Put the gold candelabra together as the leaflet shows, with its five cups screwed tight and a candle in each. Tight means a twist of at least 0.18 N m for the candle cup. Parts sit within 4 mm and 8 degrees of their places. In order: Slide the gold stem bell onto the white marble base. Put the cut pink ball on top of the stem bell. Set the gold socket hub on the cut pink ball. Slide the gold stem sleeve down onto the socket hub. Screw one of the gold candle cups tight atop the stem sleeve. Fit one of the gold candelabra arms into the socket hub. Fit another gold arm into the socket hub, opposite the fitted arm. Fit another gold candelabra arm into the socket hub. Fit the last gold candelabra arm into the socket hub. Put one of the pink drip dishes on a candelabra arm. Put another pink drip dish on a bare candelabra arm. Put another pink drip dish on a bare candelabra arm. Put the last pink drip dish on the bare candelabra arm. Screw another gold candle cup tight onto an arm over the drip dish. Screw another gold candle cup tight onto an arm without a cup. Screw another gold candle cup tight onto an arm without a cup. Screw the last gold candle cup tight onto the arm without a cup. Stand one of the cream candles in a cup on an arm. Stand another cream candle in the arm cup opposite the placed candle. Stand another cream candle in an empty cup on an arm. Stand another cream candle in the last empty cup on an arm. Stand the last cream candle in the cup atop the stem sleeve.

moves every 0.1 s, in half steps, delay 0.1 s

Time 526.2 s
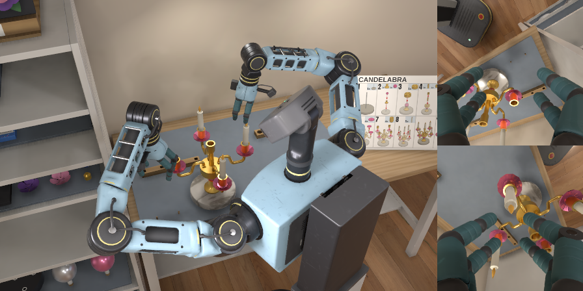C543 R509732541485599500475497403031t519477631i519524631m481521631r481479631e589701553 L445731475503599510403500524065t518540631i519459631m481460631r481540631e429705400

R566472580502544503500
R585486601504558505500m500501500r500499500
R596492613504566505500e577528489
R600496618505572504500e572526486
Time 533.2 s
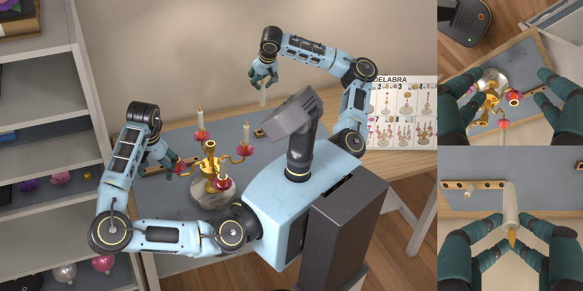C543 R525733584490595531406501466014t519486630i519516631m481506628r481494627e603706552 L445731475503599510403500524065t518540631i519459631m481460631r481540631e429705400

R379500401497446500500e420474508
R381500400497446500500e415474504
R381500400498446501500e410478501
R381502400498444501500e404484495
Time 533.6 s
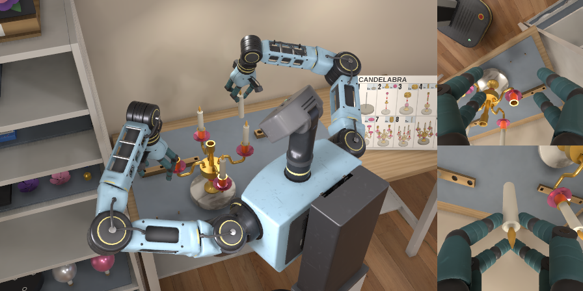C543 R504733567482595525422502438014t519486630i519516631m481506628r481494627e590701553 L445731475503599510403500524065t518540631i519459631m481460631r481540631e429705400

R381502400498444501500e399488489
R381502400498444501500e394490483
R379500401498446501500e391494475
R379500401498446501500t500511496e389498466
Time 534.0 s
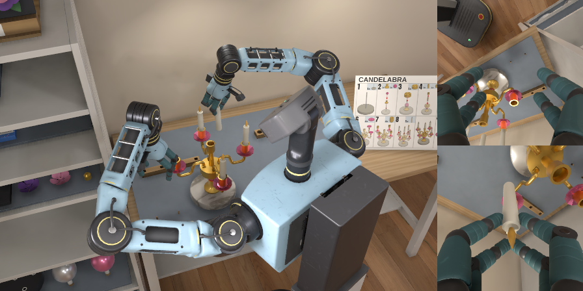C543 R482733549475595518447502415014t519486630i519516631m481506628r481494627e572698552 L445731475503599510403500524065t518540631i519459631m481460631r481540631e429705400

R381502400498446501500e387502458
R381502400498446501500e386508449
R386504403498448501500e390512441
R392508411500450503500e398516435
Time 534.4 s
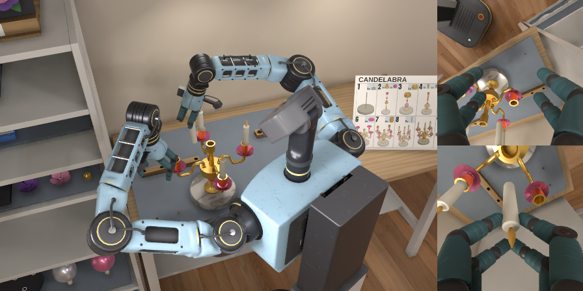C543 R461733532472596508477501403014t519486630i519516631m481506628r481494627e552698544 L445731475503599510403500524065t518540631i519459631m481460631r481540631e429705400

R410516425500458503500e416520439
R435522444500468503500e438522452
R461520465500478503500e463518471
R482512483
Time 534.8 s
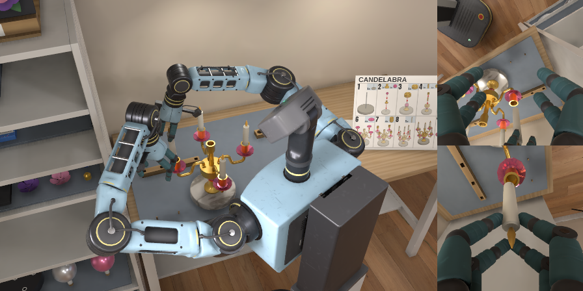C543 R445736519471596501501501400014t519486630i519516631m481506628r481494627e536700533 L445731475503599510403500524065t518540631i519459631m481460631r481540631e429705400

hold
hold
hold
hold
hold
